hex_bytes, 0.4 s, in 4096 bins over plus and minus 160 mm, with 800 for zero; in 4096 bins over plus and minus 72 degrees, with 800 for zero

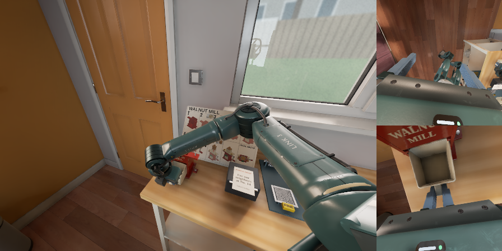R -72 461 356, 13 94 32, 93 0 -38, 15. L -523 74 -38, 0 100 0, 63 0 78, 110. Base. Head -21 29. Camera 500, 0 48 88, 100 0 0

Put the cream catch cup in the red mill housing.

981805895800800800E77800800800800800800000800800800800800
